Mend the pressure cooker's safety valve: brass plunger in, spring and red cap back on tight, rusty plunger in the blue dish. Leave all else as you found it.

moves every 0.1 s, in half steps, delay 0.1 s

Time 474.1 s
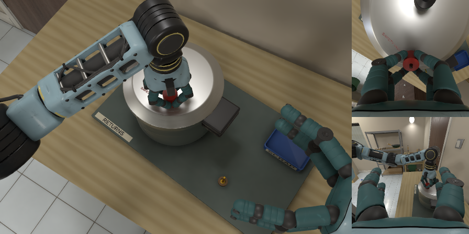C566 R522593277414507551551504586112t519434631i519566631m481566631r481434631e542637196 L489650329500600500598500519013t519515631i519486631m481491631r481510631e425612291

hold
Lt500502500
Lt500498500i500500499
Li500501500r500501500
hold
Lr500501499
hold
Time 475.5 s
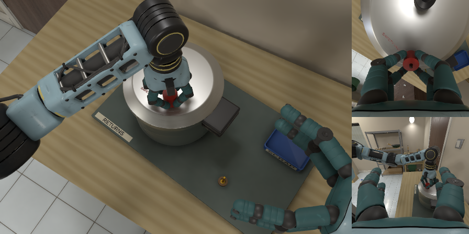C566 R522593277414507551551504586112t519434631i519566631m481566631r481434631e542637196 L489650329500600500598500519015t519516631i519485631m481489632r481510632e425612291

Lt500494498i500511497m500512495r500489495
Lt500490496i500517493m500518492r500483491
L496498500i500515494m500515493r500484492
Lt500494498i500511496m500511496r500488494
Li500511495m500511495r500487493
Lt499493497i500513494m500513494r500485492
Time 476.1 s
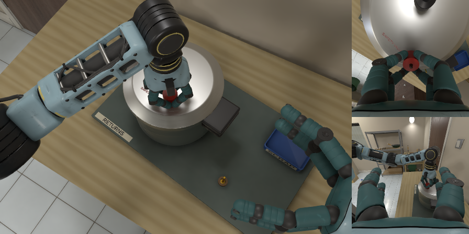C566 R522593277414507551551504586112t519434631i519566631m481566631r481434631e542637196 L489650329500600500598500519008t519513630i519488630m481494630r481508631e425612291

Lt499492496i500515493m500515492r500483491
Lt499491496
Li500516492m500517491
Li500516493
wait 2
Lt500492497i500514494m500514493r500485492
Lt500497499i500506497m500504497r500495496
Lt500503501i500497500m500492500r500506500
Lt499505502i500494501m500489501r500510501
Li500494501m500488501r500510501
Lt499504501i500495501r500509501
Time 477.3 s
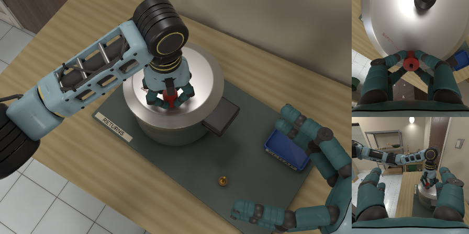C566 R522593277414507551551504586112t519434631i519566631m481566631r481434631e542637196 L489650330500600500598500519017t518517631i519484631m481484631r481516631e425612291

Lt500501500i500498500m500497500r500504500
Lr500500499
Lm500501500r500498500
hold
Lr500499500
hold
Lt500494500i500505500m500505500r500494500
Lr500495500
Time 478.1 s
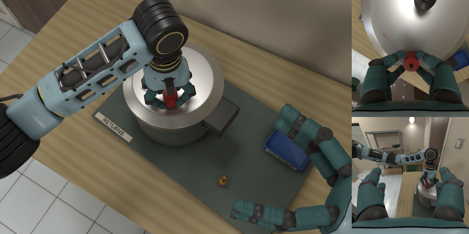C566 R522593277414507551551504586112t519434631i519566631m481566631r481434631e542637196 L489650330500600500598500519018t518517631i519483631m481483631r481517631e425612291

Lt500494500m500505500r500495500
Lt500500499i500505500m500505500r500494500
Li500502500m500505500r500494500
Li500499500m500505500r500494500
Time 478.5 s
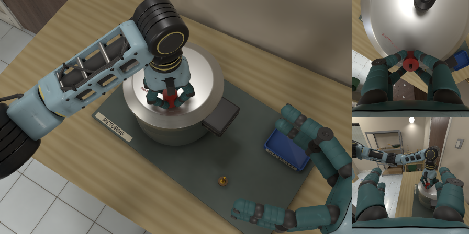C566 R522593277414507551551504586112t519434631i519566631m481566631r481434631e542637195 L489650330500600500598500519012t518515631i519487631m481488631r481512632e425612291

Li500499500m500501500r500493499
Lt500498500i500504499m500503499r500495498
Lt500494498i500512496m500509496r500489495
Lt500492497i500515494m500513494r500486493
hold
Lt500493498m500512495r500486494
Lt500493498i500512495m500511495
Lr500486494
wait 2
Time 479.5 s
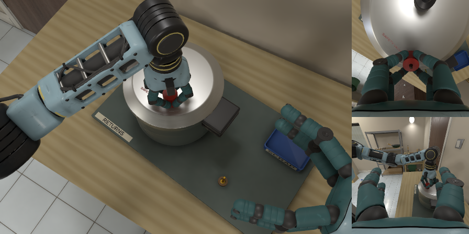C566 R522593277414507551551504586112t519434631i519566631m481566631r481434631e542637196 L489650329500600500598500519010t519514631i519488631m481490631r481511632e425612291

hold
Lt500495498i500509496m500508496r500490495
Lt500498500i500503499m500503499r500496499
Lt500501500i500499500m500499500r500501500
Lt500503500i500497500m500497500r500503500
Lt500505500i500495500m500495500r500505500
hold
Lr500503500
Lt500499500
hold
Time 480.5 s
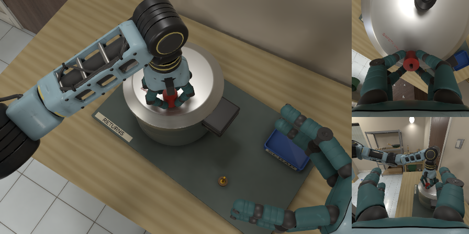C566 R522593277414507551551504586112t519434631i519566631m481566631r481434631e542637196 L489650330500600500598500519017t519516631i519483631m481486631r481516631e425612291

Lr500501500
Lr500501499
hold
Lt499496500i500505500m500505500r500494499
Lr500495500
Lt499496500i500505500r500495500
Lt500501500i500505500m500501500r500495500
Li500500499r500494500
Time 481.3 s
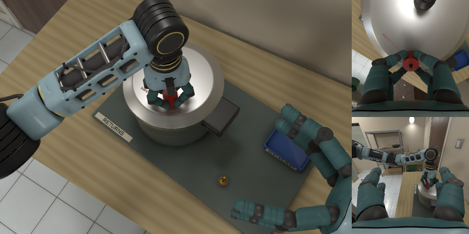C566 R522593277414507551551504586112t519434631i519566631m481566631r481434631e542637196 L489650329500600500598500519012t519515631i519487631m481489631r481512632e425612291

Lr500493500
Li500499500r500492499
Lt500495498i500509497m500507497r500492496
Lt500491497i500516495m500514494r500487493
Lt500489496i500519492m500517492r500484491
Lt500493497i500513494m500511495r500487493
Li500512495
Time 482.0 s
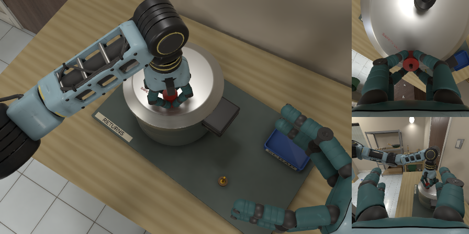C566 R522593277414507551551504586112t519434631i519566631m481566631r481434631e542637196 L489650329500600500598500519008t519513631i519489631m481492631r481510632e425612291

Lt499494498
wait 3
Lt500495499i500509497m500507497r500490496
Lt500498500i500503499m500503499r500496499
Lt500501500i500499500m500499500r500501500
Lt500503500i500497500m500497500r500503500
Lt500505499i500496499m500496499r500504499
Lm500496500
Li500497500m500497500r500503500
Lt500499500i500499500r500502500
Lr500502500
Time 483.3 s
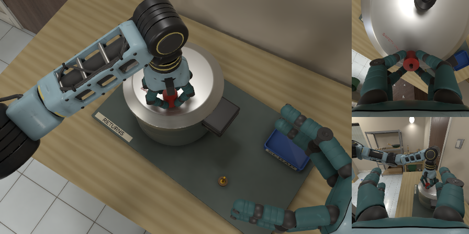C566 R522593277414507551551504586112t519434631i519566631m481566631r481434631e542637196 L489650330500600500598500519016t519516630i519484631m481486630r481516631e425612291

hold
Lt500499500
Lr500499500
Lt499497501i500504501m500504501r500495500
hold
Lt500497501r500494500
Lt500502500i500501500m500505500r500494500
Lm500501499r500493499
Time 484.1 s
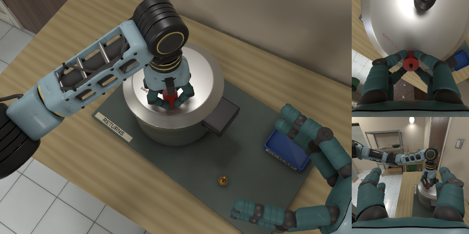C566 R522593277414507551551504586112t519434631i519566631m481566631r481434631e542637196 L489650329500600500598500519013t519515631i519486632m481490632r481512632e425612291

Lr500492499
Lt500495499i500506498m500506498r500494497
Lt500490497i500513494m500513494r500487493
Lt500487495i500520491m500519491r500481490
Lt500492497i500514494m500513494r500486493
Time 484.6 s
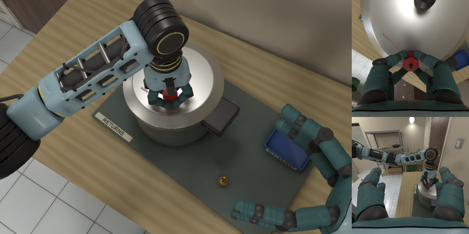C566 R522594277414507551551504586112t519434631i519566631m481566631r481434631e542637196 L489650329500600500598500519007t519512630i519489631m481492630r481509631e425612291

Lt500494498
Li500512495
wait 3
Lt499495498i500509496m500509496r500490495
Lt500498500i500503499m500503499r500497499
Lt500501500i500499500m500499500r500501500
Lt500503500i500497500m500497500r500503500
Lt500505500i500496500m500495500r500504500
hold
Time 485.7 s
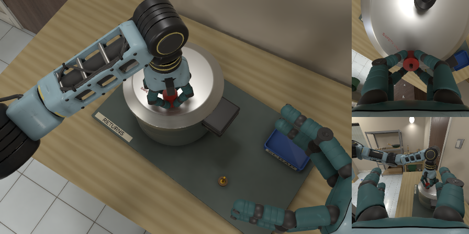C566 R522593277414507551551504586112t519434631i519566631m481566631r481434631e542637196 L489650329500600500598500519014t519516631i519486631m481489631r481512631e425612291

Li500497500r500503500
Lt500499500
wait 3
Lr500501500
Lt499496500i500505500m500504500r500494499
hold
Lt500496500i500505500m500504500
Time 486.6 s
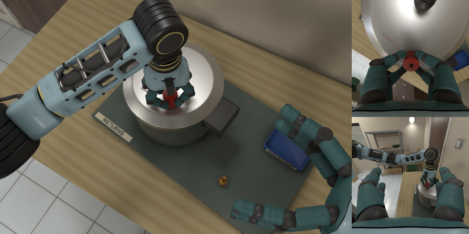C566 R522593277414507551551504586112t519434631i519566631m481566631r481434631e542637196 L489650330500600500598500519014t519515631i519485631m481488631r481513631e425612291

Lt500501500i500502500m500499500r500494500
Li500500499
Lr500494500
Lt500498500i500504499m500503499r500495498
Lt500493497i500511496m500510496r500489494
Lt500489496i500517493m500516493r500484491
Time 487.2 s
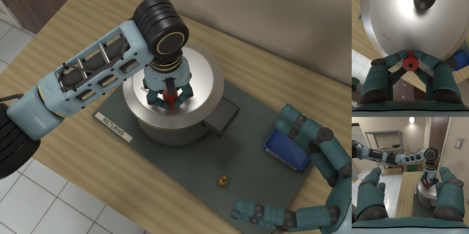C566 R522594277414507551551504586112t519434631i519566631m481566631r481434631e542637195 L489650329500600500598500519010t519514631i519487631m481490630r481510632e425612291

Lr500484492
Lt500494498i500512495m500510496r500487494
Lm500509496
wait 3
Lt499496499i500509497m500507498r500490496
Lt500499500i500503499m500502499r500497499
Lt500501500i500499500m500499500r500501500
Lt500503500i500497500m500497500r500503500
Lt500504500i500496500m500496500r500504500
hold
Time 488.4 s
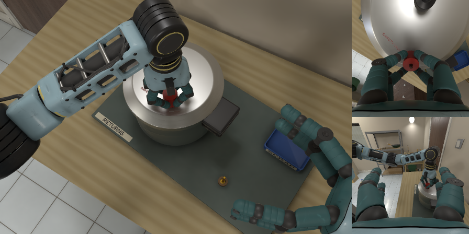C566 R522593277414507551551504586112t519434631i519566631m481566631r481434631e542637196 L489650329500600500598500519013t519515630i519486631m481489630r481512632e425612291

hold
Lt500500499r500501499
Lt500498499r500501499
hold
Lt500499500
hold
Lt499498501i500504500m500503500r500496500
hold
Lt499497501i500505500m500503501r500496500
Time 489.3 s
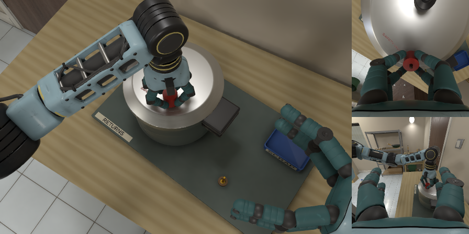C566 R522593277414507551551504586112t519434631i519566631m481566631r481434631e542637196 L489650330500600500598500519012t519515631i519486631m481488630r481513631e425612291

Lt500502500i500505500m500504500r500495500
Lt500503500i500499500m500499500r500494500
Li500499500
Lr500493499
Lt500497499i500506498m500505498r500494497
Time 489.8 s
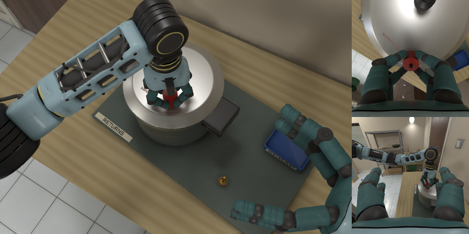C566 R522593277414507551551504586112t519434631i519566631m481566631r481434631e542637196 L489650329500600500598500519015t519517631i519486632m481488631r481510632e425612291

Lt500492498i500513495m500512496r500488494
Lt500489496i500519492m500518493r500482491
Lt500494497i500513494m500511495r500486493
Lt500494498i500512495m500510496r500485493
hold
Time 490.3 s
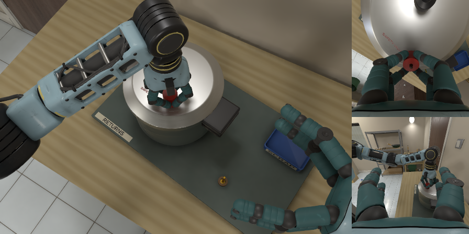C566 R522593277414507551551504586112t519434631i519566631m481566631r481434631e542637196 L489650329500600500598500519009t519514630i519488631m481492630r481510632e425612291

hold
hold
Lt500496498i500509496m500508496r500489495
Lt500499500i500503499m500503499r500496499
Lt500501500i500499500m500499500r500501500
Lt500503500i500497500m500497500r500503500
Lt500504500i500496500m500496500r500504500
hold
Lr500503500
Lt500498500
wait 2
Lr500500499
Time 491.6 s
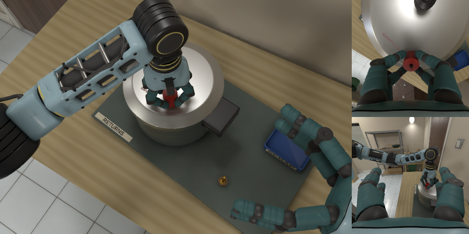C566 R522593277414507551551504586112t519434631i519566631m481566631r481434631e542637196 L489650330500600500598500519015t519515630i519484631m481487631r481514631e425612291

hold
Lt499497501i500505500m500504501r500494499
Lr500495500
Lt500499500i500505500m500504500r500495500
Lt500502500i500500499m500500499r500494500
Li500500499r500493499
Lr500493499
Lt500496499i500505498m500505498r500494497
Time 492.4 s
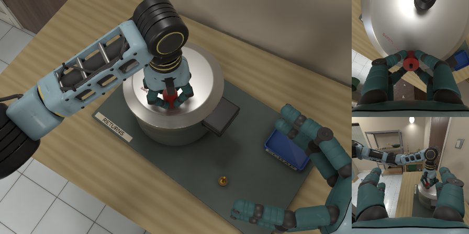C566 R522594277414507551551504586112t519434631i519566631m481566631r481434631e542637196 L489650329500600500598500519014t519516631i519486631m481489631r481510632e425612291

Lt500492497i500512496m500512496r500488494
Lt500488495i500519492m500518492r500482490
L496498498t500493497i500513495m500512495r500486493
Lm500510496
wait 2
Lr500487494
Lt500496499i500509497m500508497r500490496
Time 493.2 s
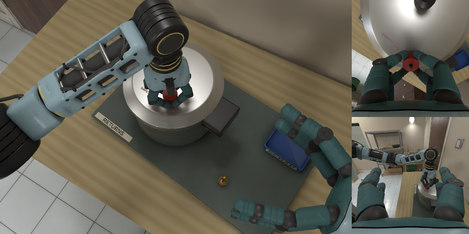C566 R522593277414507551551504586112t519434631i519566631m481566631r481434631e542637196 L489650329500600500598500519011t519514631i519487631m481491631r481511632e425612291

Lt500499500i500503499m500503499r500497499
Lt500501500i500499500m500499500r500501500
Lt500503500i500497500m500497500r500503500
Lt500504500i500496500m500496500r500503500
hold
Lr500502500
Lt500499499r500502499
Lt500498500
Lt500498500
hold
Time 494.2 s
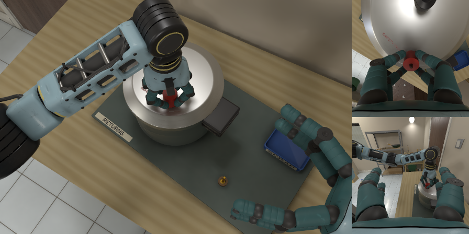C566 R522593277414507551551504586112t519434631i519566631m481566631r481434631e542637196 L489650329500600500598500519016t519516630i519484631m481488631r481514631e425612291

hold
Lt499497500i500505500m500504500r500496500
hold
Lt499501500i500505500r500496500
Lt500502500i500499500m500499500r500495500
Li500499500r500495500
Lr500494499
Lr500493499
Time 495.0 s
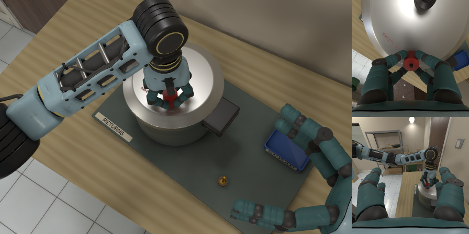C566 R522593277414507551551504586112t519434631i519566631m481566631r481434631e542637196 L489650329500600500598500519015t519516631i519485632m481489631r481510632e425612291

Lt500498499i500506498m500505498r500494497
Lt500493498i500513495m500511496r500488494
Lt500489496i500519491m500517492r500482490
Lt500492497i500515493m500513494r500485492
Lt500495498i500511495m500508496r500488494
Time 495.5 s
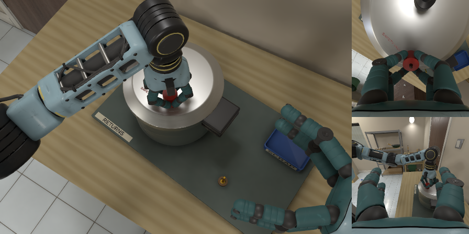C566 R522593277414507551551504586112t519434631i519566631m481566631r481434631e542637196 L489650329500600500598500519010t519514630i519488631m481492630r481508631e425612291

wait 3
Lt500496499i500509497m500506498r500491496
Lt500499500i500503499m500502499r500497499
Lt500501500i500499500m500499500r500501500
Lt500503500i500497500m500497500r500503500
Lt500503500i500497500m500497500
hold
Lr500502500
hold
Lt500497500
hold
hold
Lr500500499
Lt499502501i500505500m500502501r500495500
Lr500496500
Lm500503501r500496500
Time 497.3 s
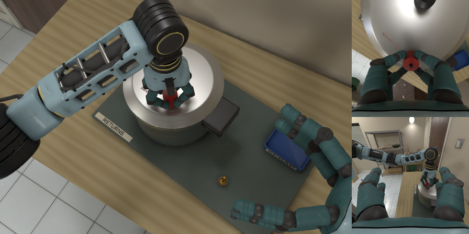C566 R522593277414507551551504586112t519434631i519566631m481566631r481434631e542637196 L489650329500600500598500519014t519517631i519486631m481490631r481511632e425612291

Li500499500m500504500r500494500
Lm500503500
Lt500499499i500502499m500501499r500497499
Lt500494498i500510497m500508497r500492496
Lt500490496i500517493m500514493r500486492
Lt500490497i500517493m500516493r500484492
Lt500493498i500513495m500511495r500488494
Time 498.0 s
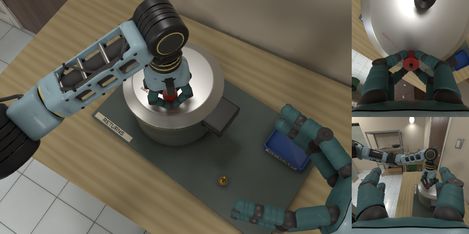C566 R522593277414507551551504586112t519434631i519566631m481566631r481434631e542637196 L489650329500600500598500519010t519514630i519488631m481494630r481508631e425612291

Lt500494498
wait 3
Lt500495498i500511495m500508496r500490495
Lt500498500i500504499m500503499r500497499
Lt500501500i500499500m500499500r500501500
Lt500503500i500497500m500497500r500503500
Lt500504500i500496500m500496500r500504500
hold
hold
Lt500498500r500502500
hold
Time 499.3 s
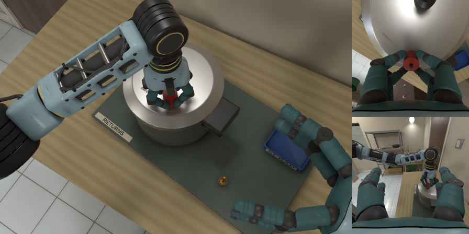C566 R522593277414507551551504586112t519434631i519566631m481566631r481434631e542637196 L489650329500600500598500519017t519517631i519483631m481489631r481513631e425612291

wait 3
Lt499496501i500506500m500504501r500495500
hold
Lt499500500i500506500m500505500r500494500
Lt500501499i500501499m500500499r500493499
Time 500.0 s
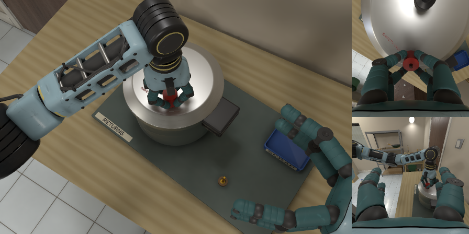C566 R522593277414507551551504586112t519434631i519566631m481566631r481434631e542637196 L489649329500600500598500519012t518515632i519487632m481490632r481511632e425612291

Lr500493499
Lt500493498i500509496m500509496r500492496
Lt500489497i500514495m500515494r500488494
Li500515494m500515494r500488493
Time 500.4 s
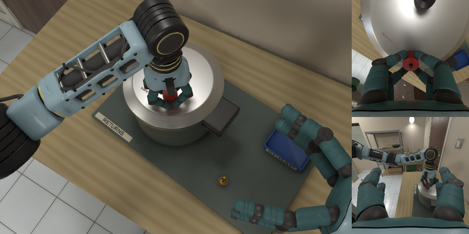C566 R522594277414507551551504586112t519434631i519566631m481566631r481434631e542637196 L489650329500600500598500519009t519513631i519488631m481493631r481508631e425612291

Lt500491497r500488494
Li500514494
hold
Lt499490497i500515494
Lt499490496r500487494
Li500516493m500512494
Lm500513494
Lr500486493
Lt500490496i500517493m500514494
Lt500495498i500509497m500507497r500493497
Lt499500500i500499500m500499500r500501500
Lt500502500i500498500m500498500r500502500
Lt500504500i500496500m500496500r500504500
Lt500505500i500495500m500490500r500509500
Lt499506500i500495500m500489500r500510500
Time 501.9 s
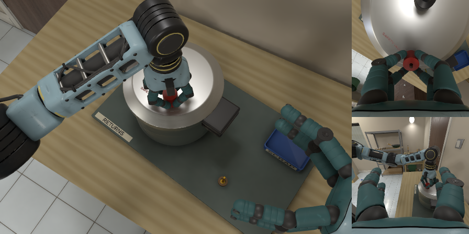C566 R522593277414507551551504586112t519434631i519566631m481566631r481434631e542637196 L489650329500600500598500519017t519517631i519484632m481489631r481512631e425612291

Lt499503500i500497500r500509500
Lt500499500i500499500m500497500r500503500
Lr500499500
Lt500498500
hold
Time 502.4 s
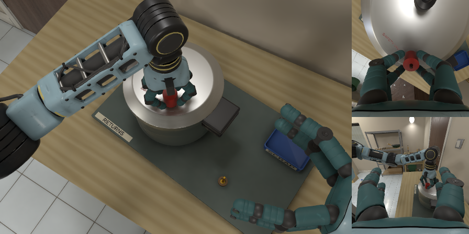C566 R522593277414507551551504586112t519434631i519566631m481566631r481434631e542637196 L489650329500600500598500519020t519518631i519482632m481482631r481518631e425612291

hold
Lt500495500i500506500m500505500r500495500
Lr500495500
Lt500495500i500506500m500505500r500495500
Lt500501500i500506500m500505500r500495500
Li500502499m500505500r500495500
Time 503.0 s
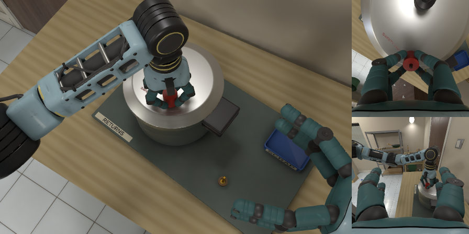C566 R522594277414507551551504586112t519434631i519566631m481566631r481434631e542637196 L489650329500600500598500519012t519515632i519486632m481487631r481514631e425612291

Li500501499m500505500r500494500
Lm500505500r500493500
Lm500501500r500493499
Lt500496499i500506498m500504498r500494497
Lt500492497i500513495m500511495r500489494
